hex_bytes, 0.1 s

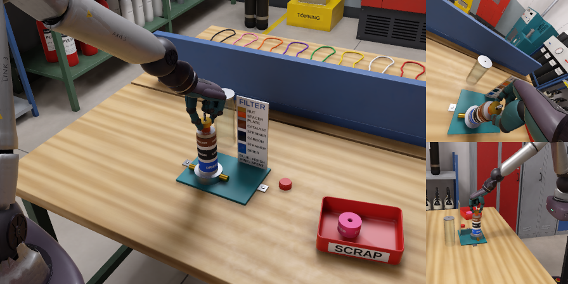R -47 587 897, -1 100 0, 79 1 62, 11, tips 9 29 123, 15 65 125, 6 45 63, -10 42 56, -22 42 51. Base. Camera 762, -3 59 81, 100 5 0

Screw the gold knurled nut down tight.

7F980180B7FF7FB867FFF800800800800800800800800800800800800800800800800800800
